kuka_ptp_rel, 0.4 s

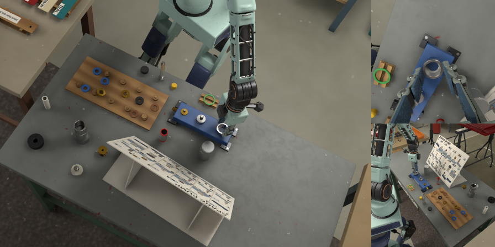R joints -54 34 2 107 -1 39 90, 297 391 77, 0 -1 -100, 54 84 -1, 41. Torso joints 354. Base. Camera 978 559 1495, -38 -18 -91, -64 75 12

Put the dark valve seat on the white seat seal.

PTP_REL {A1 3.80, A2 -5.42, A3 0.93, A4 2.75, A5 -0.43, A6 2.62, A7 -6.47}
